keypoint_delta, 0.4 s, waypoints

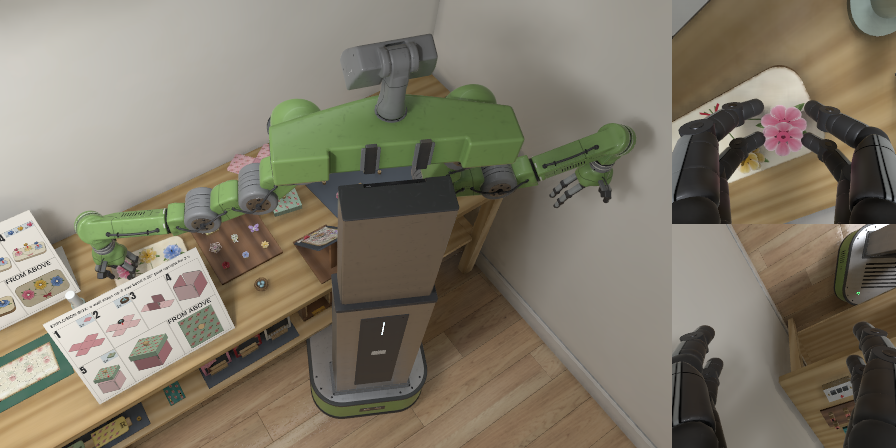R 718 1348 961, 1 100 0, -99 1 -12, 126, tips 18 -74 147, 18 74 147, -18 74 147, -18 -74 147. L -649 1541 817, 0 100 1, -100 0 4, 37, tips 18 26 146, 18 -27 146, -18 -27 146, -18 26 147. Base. Camera 1602, 0 84 54, 100 0 0

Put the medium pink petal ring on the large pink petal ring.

R500500500m500500500 L500504501504500499495500500t500501500i500500500m500502499r500498499 B500500500
